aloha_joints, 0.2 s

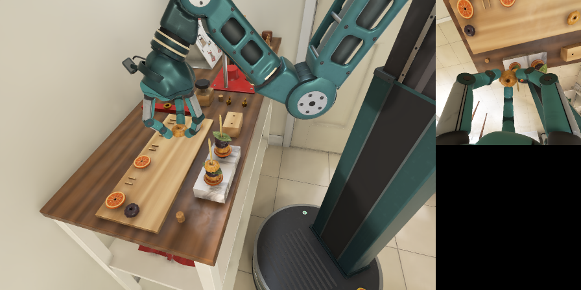R joints 22 14 125 21 -103 159, 442 -106 1042, 1 0 -100, -98 -19 -1, 31, tips 0 -24 152, 21 12 152, -20 11 152. Torso joints 783. Base. Camera 478 296 1356, -20 -70 -69, -94 34 -7
[0.389, 0.251, 2.187, 0.371, -1.804, 2.769, 0.21, 0.000, -0.024, 0.152, 0.021, 0.012, 0.152, -0.020, 0.011, 0.152, 0.783, 0.000, 0.000, 0.000]

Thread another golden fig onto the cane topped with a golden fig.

[0.388, 0.220, 2.238, 0.372, -1.821, 2.777, 0.11, 0.000, -0.018, 0.150, 0.014, 0.008, 0.149, -0.013, 0.007, 0.149, 0.783, 0.000, 0.000, 0.000]
